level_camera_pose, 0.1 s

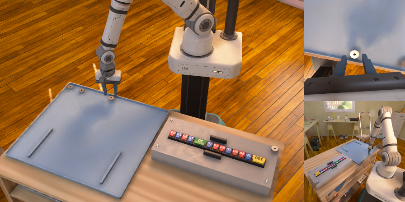R -213 1150 1298, 0 100 0, -100 0 9, 38. Base. Camera 2003, -1 68 73, 100 2 0
R447787574500600500400500509038 B500500500

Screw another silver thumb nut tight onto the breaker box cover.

R447790574
